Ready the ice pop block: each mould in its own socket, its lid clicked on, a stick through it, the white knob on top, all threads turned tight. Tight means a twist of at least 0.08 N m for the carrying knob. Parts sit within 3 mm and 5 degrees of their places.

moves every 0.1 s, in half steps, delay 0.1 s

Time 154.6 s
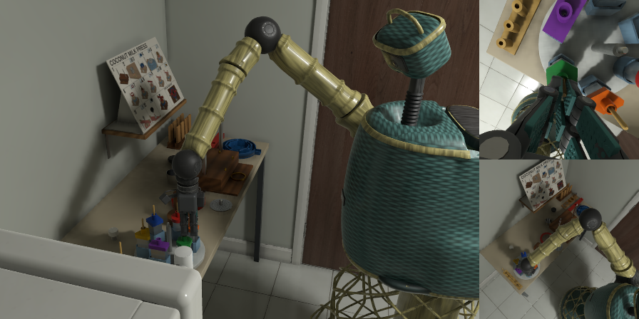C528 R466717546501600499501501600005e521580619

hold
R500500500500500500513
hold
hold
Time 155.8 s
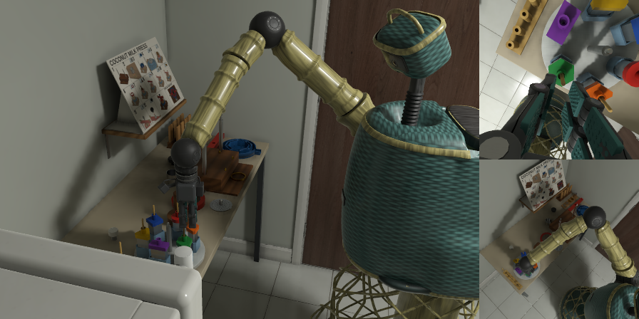C528 R465706545501600499501501600026e524577621

R412472458499500498500e469532465
R396480450497500499500
R387490454
R385502459497500502500
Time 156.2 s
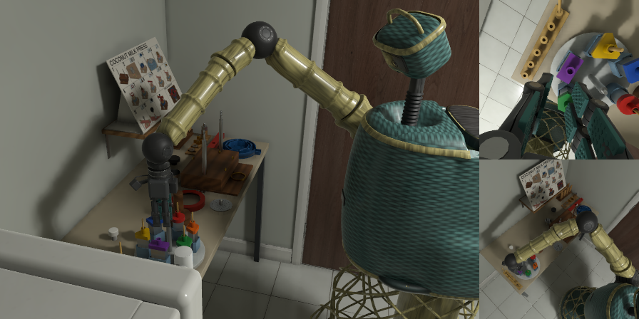C528 R445700536502600498501502600028e518584615

R390516466
R404528476498500501500
R436534483
R470532491
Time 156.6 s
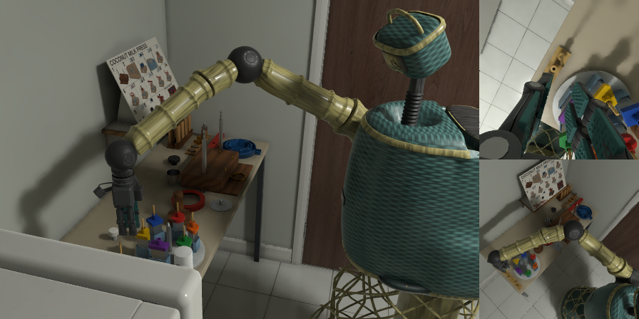C528 R422704529503600497501503600028e507601605

R492518498
hold
hold
R500500500
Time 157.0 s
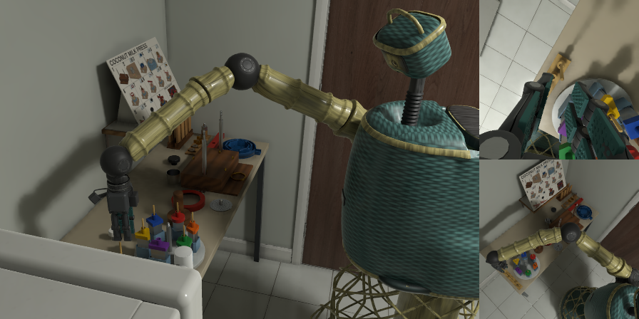C528 R420707528502600497501503600028e505606603

R500502500498500501491
R502510499e501498494
R503524501e499504491
R502542499501500502500e492516491
R501552497e488526496
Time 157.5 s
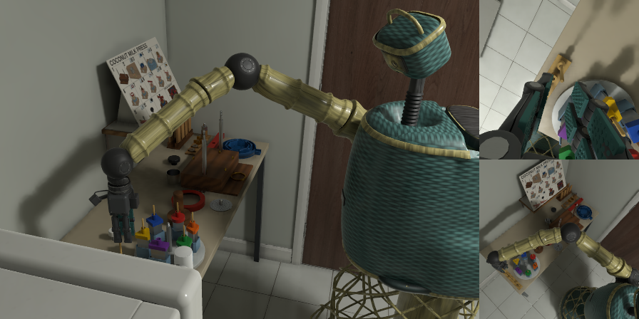C528 R420710529501600496501504600028e505606602

R501546497e489524495
R502532499
R502514499
R500504500500500500481
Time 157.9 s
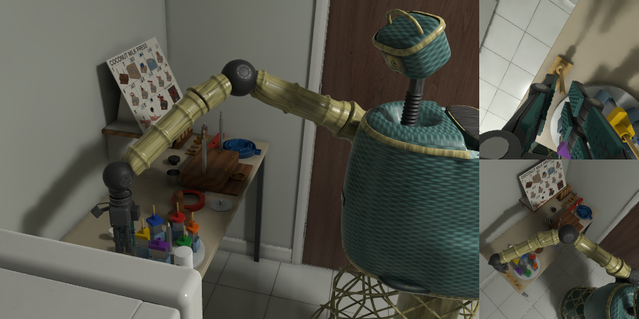C528 R420720528501600496501504600019e503610601

hold
hold
hold
R502498499
R500486500
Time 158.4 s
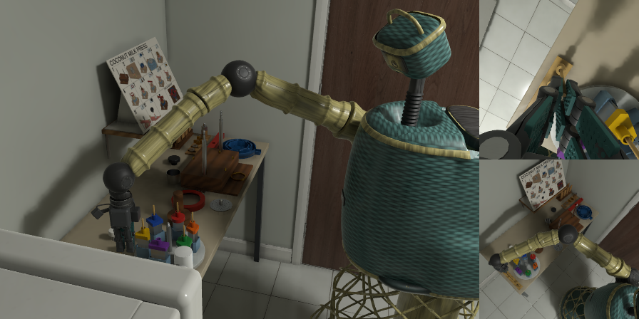C528 R420720528501600496501504600005e503611601

R500472500
R501456502
R502448503
R509440506
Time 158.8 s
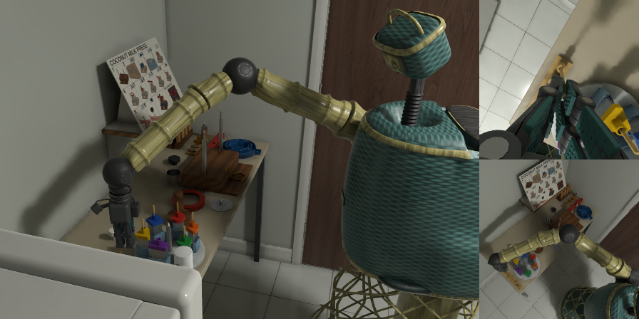C528 R420715528501600496501504600005e504608602

R519434511502500499500
R537426523503500501500e534432525
R558424533503500501500e546418536
R575426536503500501500
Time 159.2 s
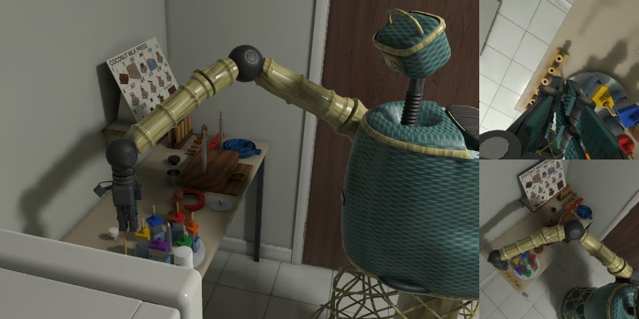C528 R425700531500600497501503600005e509597606

R583436538504500499500
R579456531504500499500
R568478522
R542502513
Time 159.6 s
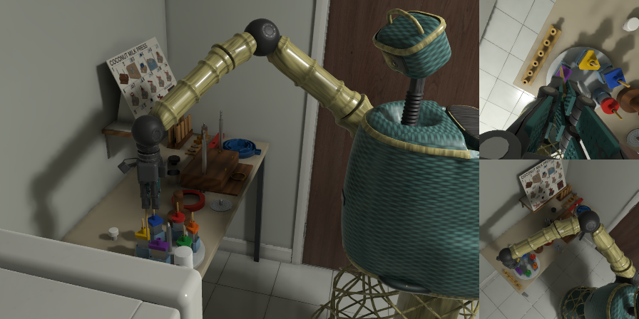C528 R442687539498600500501500600005e521580616

R522516507
R507514503
hold
hold
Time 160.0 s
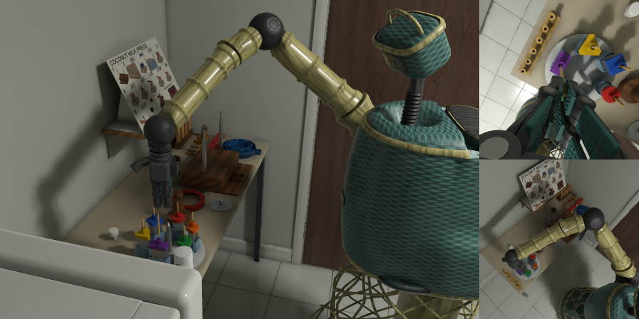C528 R448688541499600500501500600005e523577619

R497506499
R494514499501500497500
R496520498
R497524499502500499500
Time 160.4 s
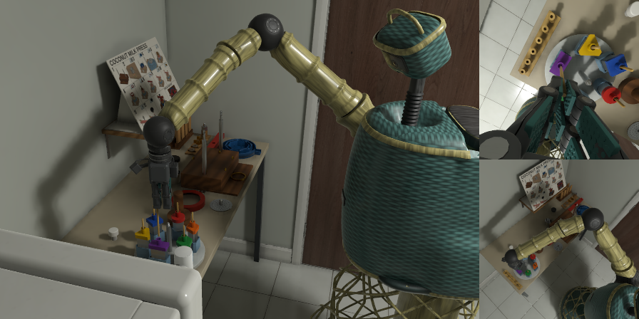C528 R447690541500600500501500600005e522579618

R500536500
R500550500500500500500e485518488
R500566500e481524486
R502574499e477530487
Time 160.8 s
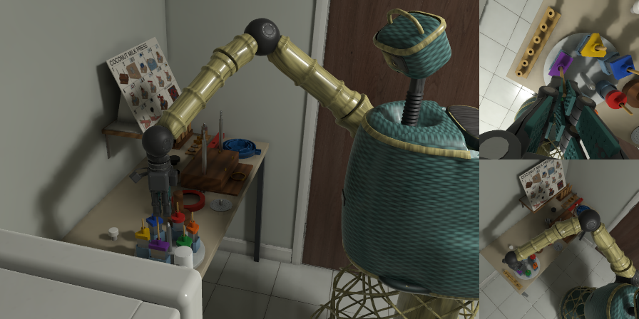C528 R447698541501600501501499600005e519582617

R502574499e477530487
R500566500e479528487
R500548500
R500530500
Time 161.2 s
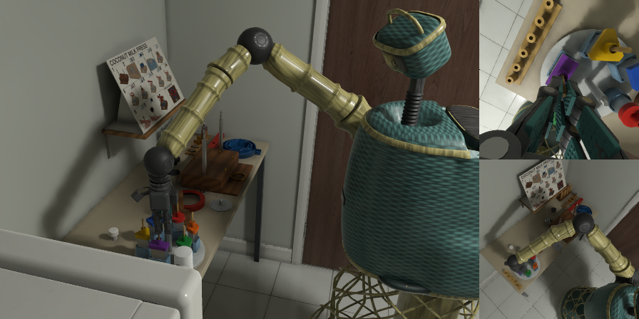C528 R447714541501600501501499600005e514589614

R500512500
hold
hold
hold
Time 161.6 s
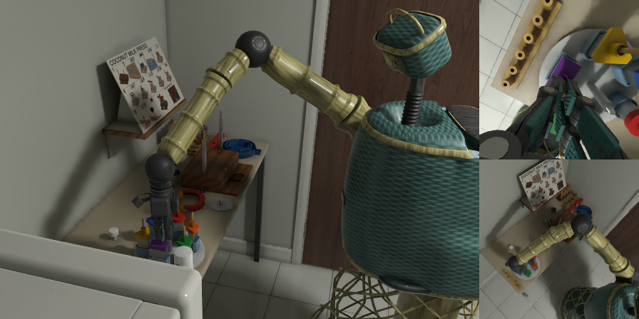C528 R447717541500600501501499600005e513590613

R500500500500500500500
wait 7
R500500500500500500513
hold
hold
hold
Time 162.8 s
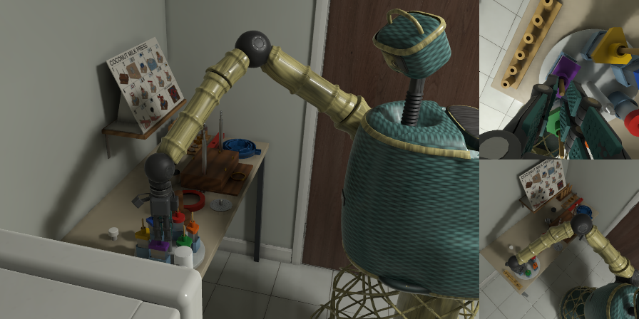C528 R447717541500600501501499600019e513590613

R502496499
R502486499
R500472500
R498456501
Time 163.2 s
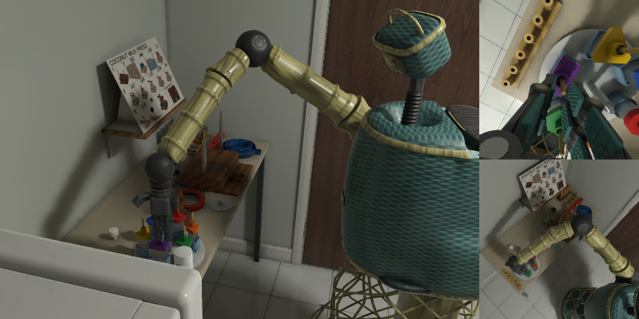C528 R447716541500600501501499600019e514590613

R493450504499496498532
R473452521502482499500
R446460539502466499500
R428472551500448500500
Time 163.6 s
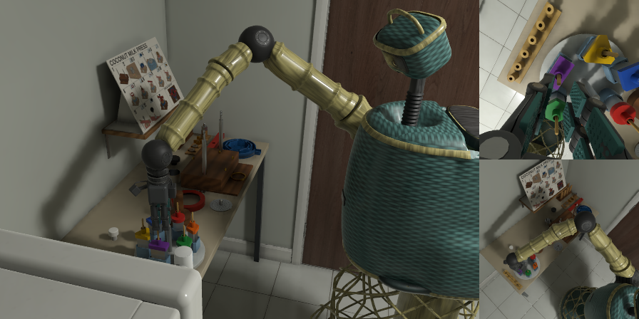C528 R444706543501600501495499600033e516587617

R419484559500436500500e478550549
R419494559500428500500e476556543
R423504557501424502500e472562538
R428520554501422502500e472568533
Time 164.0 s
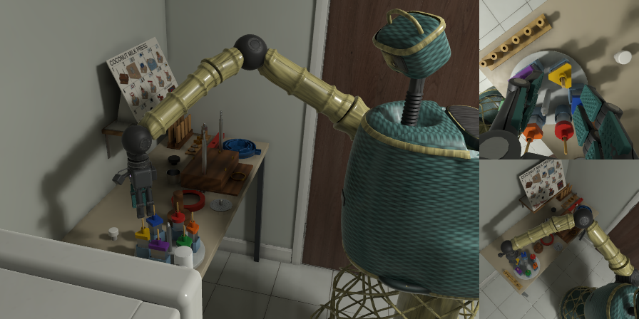C528 R427702555501600501451500587051e511598628

R433536550500420500500e472574526
R436552548500420500500e473578521
R441560545499422503500e476572514
R444566542499424503500
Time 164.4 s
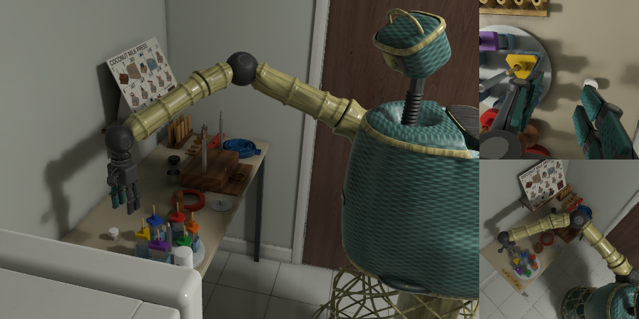C528 R412709567501600500410501544051e504614634

R446568541501428502500
R449574539501434502500
R456572532501448502500
R472556519501466502500
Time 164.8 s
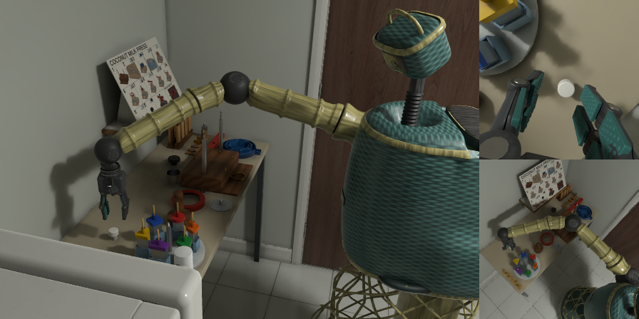C528 R400724576501600500400501490051e499632635

R489534505499482503500
R497516499499492503500
hold
hold
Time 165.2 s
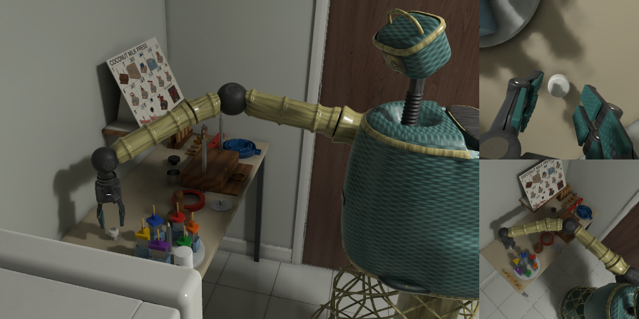C528 R396733579500600500404500473051e498640634

R501500497
R502510499
R500522500
R499538503
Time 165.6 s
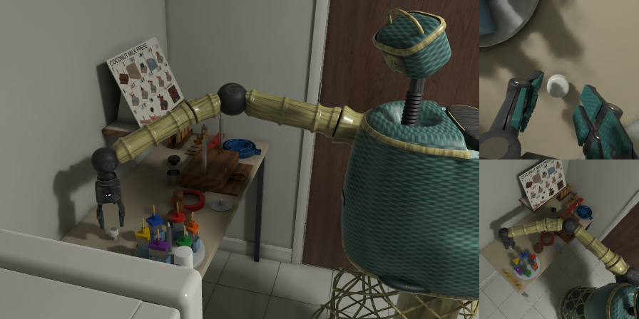C528 R396734579500600500404499473051e497640634

R501548502
R502542499
R500526500
R500512500
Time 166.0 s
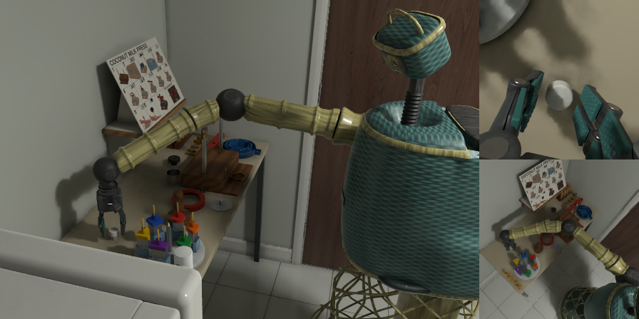C528 R396743579500600500404500473051e497645633

R500504500500500500472
hold
hold
hold
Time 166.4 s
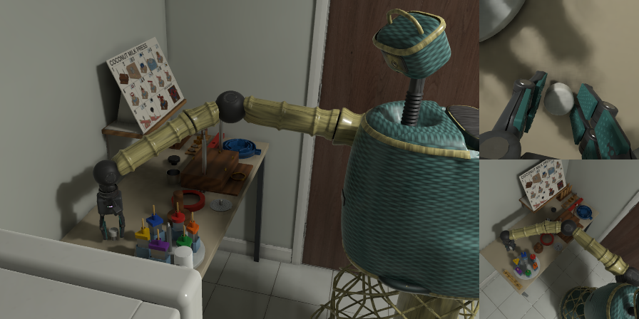C528 R396745579500600500404500473033e496647633

R500494500500498500500
R502480499500496500500
R503462498500488500500
R514432493500470500500
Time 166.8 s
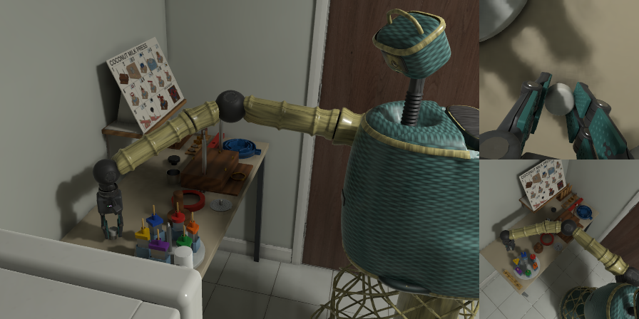C528 R396743579500600500404500472032e497646633

R530410484502452499500e513440520
R545402477502436499500e521430527
R558408471502424499500
R565418468502420499500
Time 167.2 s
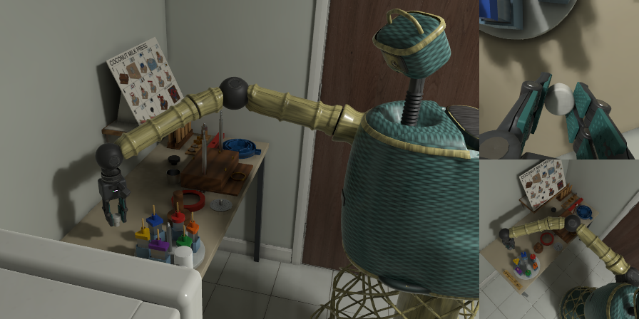C528 R402726576499600500419500441032e500634638

R570426467502416499500
R575434469502416499500
R582442468502416499500
R592460469501416497500
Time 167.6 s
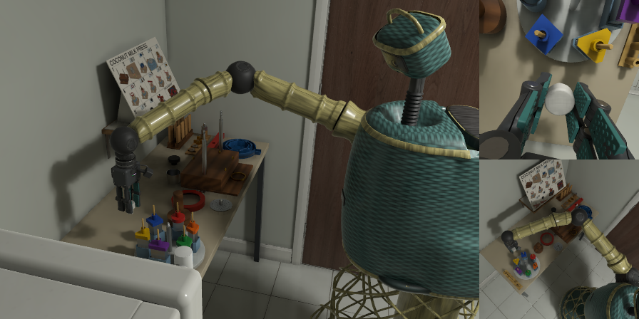C528 R417709569499600501470500405032e505623647

R602482469501420497500
R605506470499428498500
R599520472499438498500
R569528480502458499500e507502514
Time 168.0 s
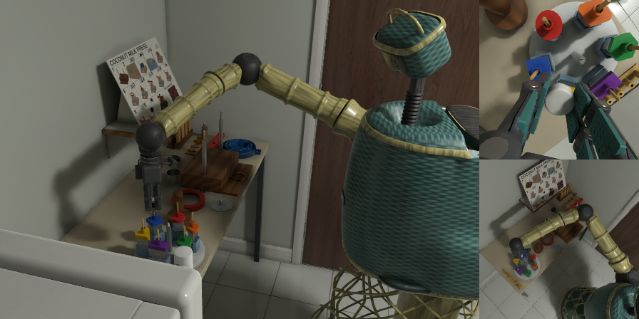C528 R439704563498600500529500404032e510619656

R537530487501476497500e501506504
R515518494499490498500
R504508499
R500500500500500500500
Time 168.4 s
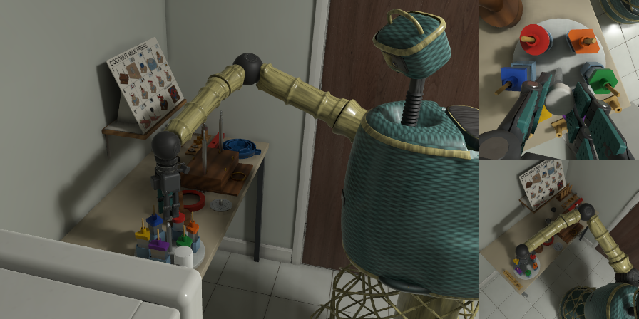C528 R449709560499600500549500413032e511620658

hold
hold
hold
R500502500
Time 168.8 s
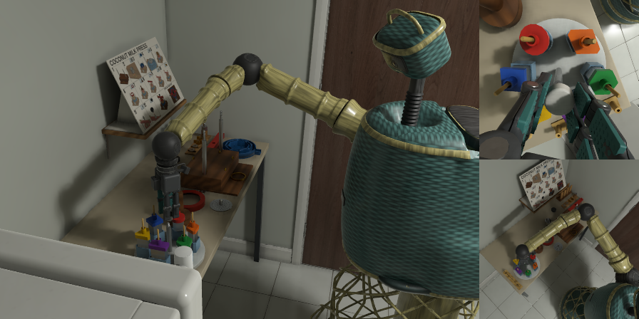C528 R449709560499600500549500413032e511620658

R497506499
R496508498502500499500
R495510496
R495510496502500499500
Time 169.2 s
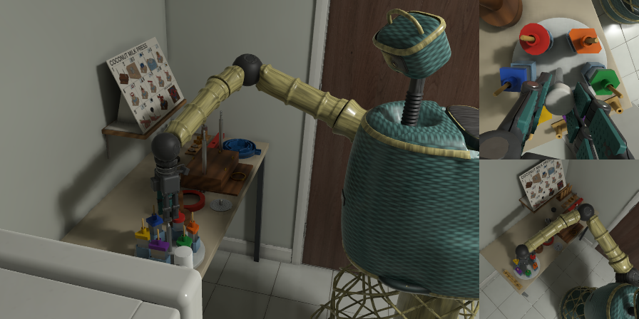C528 R448710560499600500549500413032e511620657

R497510499
R500510500
R502510499
R502512499
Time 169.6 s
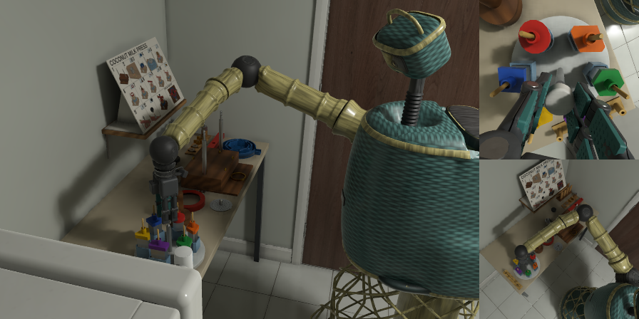C528 R447713559500600501549501413032e510621656

R500514500
R500510500
R500506500
R499506498
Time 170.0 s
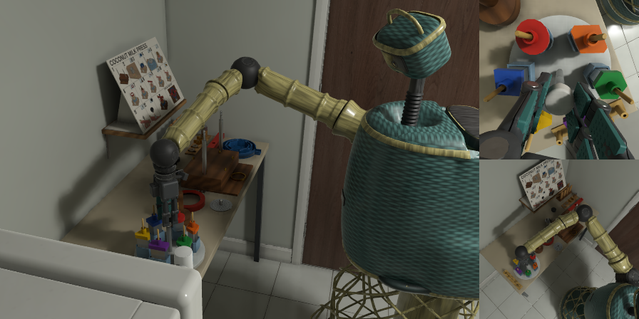C528 R447715559500600501549501413032e509623656

hold
R500500500
hold
R499500498
hold
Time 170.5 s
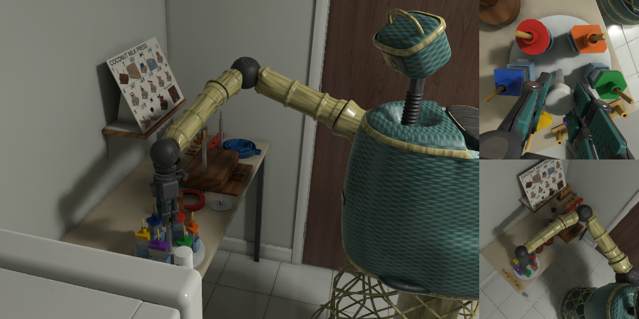C528 R447715559500600501549501413032e509623656

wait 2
R499502498500516500507
R499502498500536500500
R499502498498564501500
R499502498498588501500
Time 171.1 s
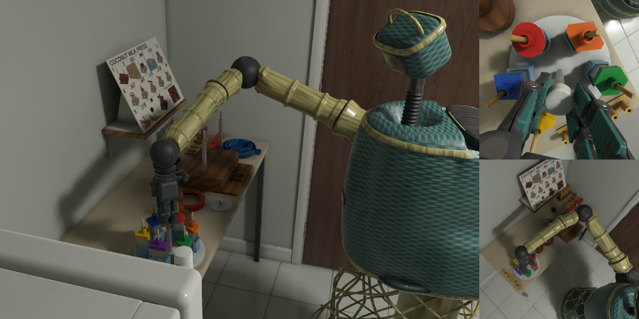C528 R447715560500600501537501407032e509622656

R499502498498598501500
R501502497498602501500
R501502497498604501500
R499502496497604499500
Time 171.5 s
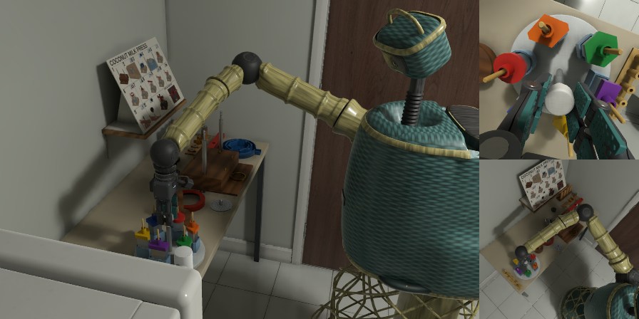C528 R447715560500600501468501405032e510617653

R499502496497582499500
R498502497500554500500e503480486
R498502497500540500500
R498502497498536501500
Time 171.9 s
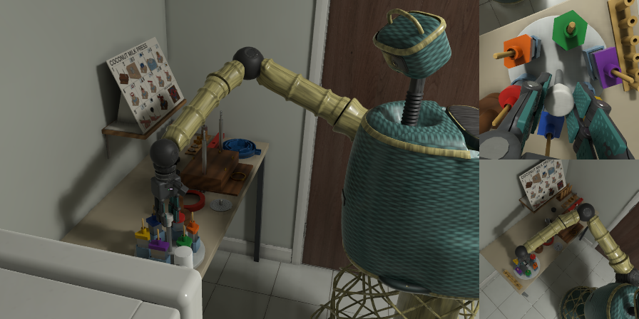C528 R448715560501600501419501441032e511612650

R498502497498536501500
R498502497499536503500
R498502497499556503500
R498502497498586501500
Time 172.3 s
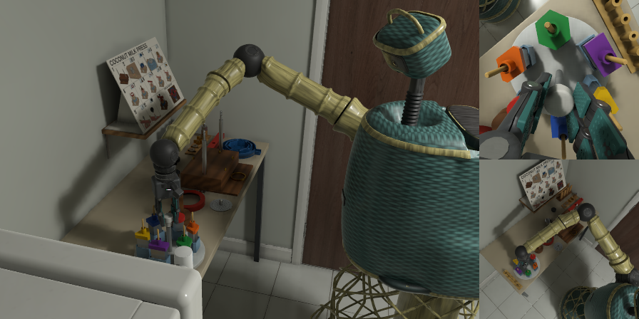C528 R448715560500600501406501465031e511609649

R498502497498602501500e508462468
R498502497498606501500
R498500497501608502500
R498500497501606502500
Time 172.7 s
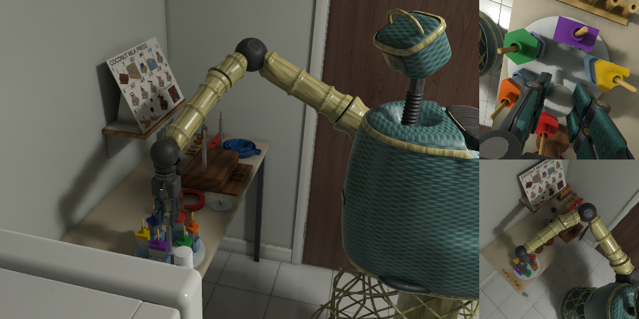C528 R448715560500600500406500535032e513602644

R498500497498606501500e511456456
R498500497498608501500
R498500497499608503500
R498500497501608502500
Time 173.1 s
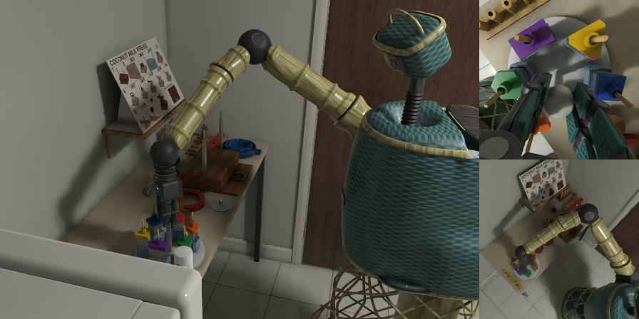C528 R448715560501600500460500592031e515593635

R498500497500608500500e515456437
R498500497498608501500
R498500497499608503500
R498500497501608502500
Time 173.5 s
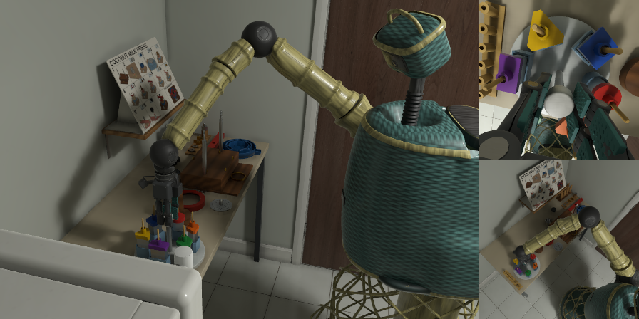C528 R448715560501600500539500592031e519584623

R498500497500608500500e520466422
R498500497500608500500
R498500497501608502500
R498500497501606502500
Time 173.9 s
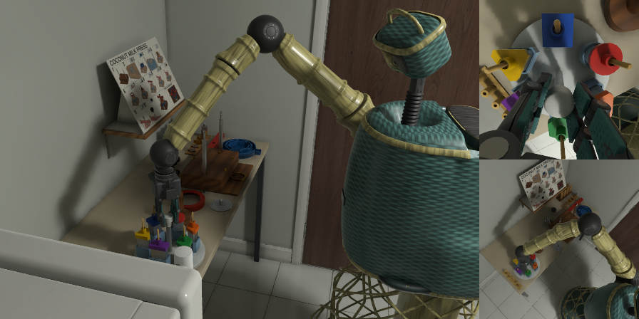C528 R448715560501600500594499534031e523577608

R496500498499606503500e518484434
R496500498499604503500e511492463
R496500498499592503500e503498486
R496500498498570501500e501498497
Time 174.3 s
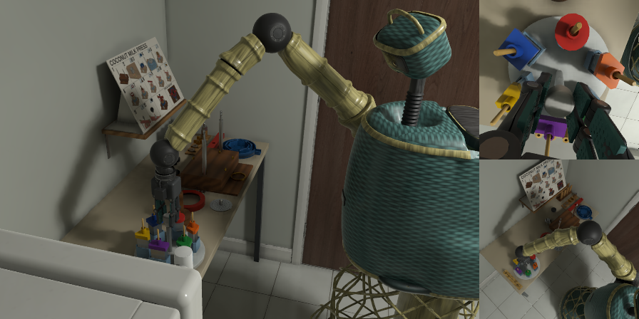C528 R448715560500600501590500457031e526574596

R496500498500544500500e499500498
R496500498501518502500
hold
hold
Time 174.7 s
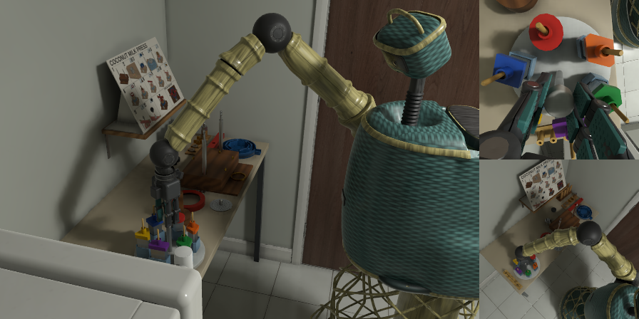C528 R448715559501600501570500429031e526574595

R500500500500500500500
hold
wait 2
R499500498500500500513
R496500498498496501500e495504521
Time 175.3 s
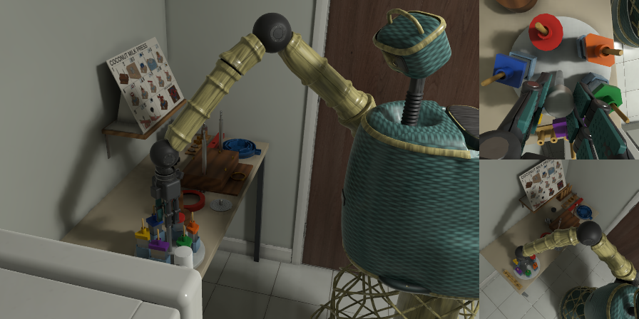C528 R448715559500600501570500429031e526573595

R499500498498484501500e489508541
R501500502500466500500
R503500501502434499500
R501498497502406499500
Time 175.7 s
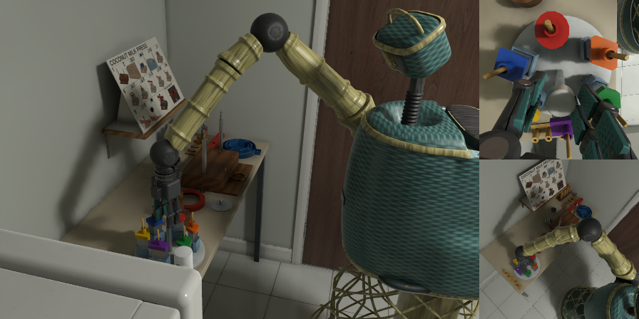C528 R447715560500600500579500439044e525575601

R500498500500394500500
R501500502500392500500
R502500499500392500500
R501500497500394500500
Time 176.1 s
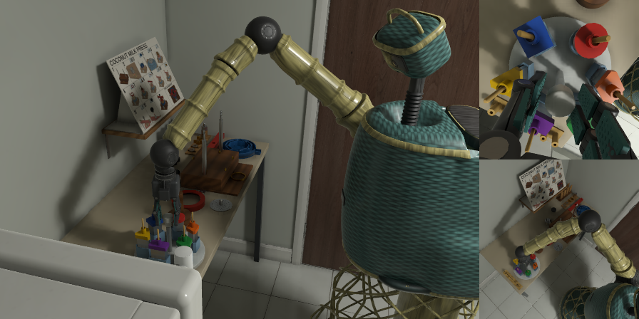C528 R448715560500600501599500511044e520581617

R500500500502392499500e483540560
R501500502502392499500
R502500499500392500500
R499500498500392500500
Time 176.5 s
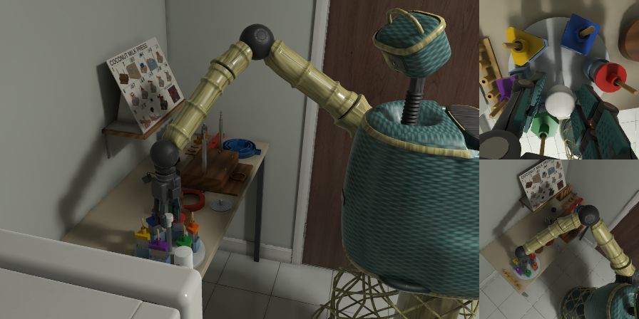C528 R448715559500600501559499581044e516590631

R500500500500392500500e487542542
R500502500502392499500
R502500499502394499500
R500500500500394500500
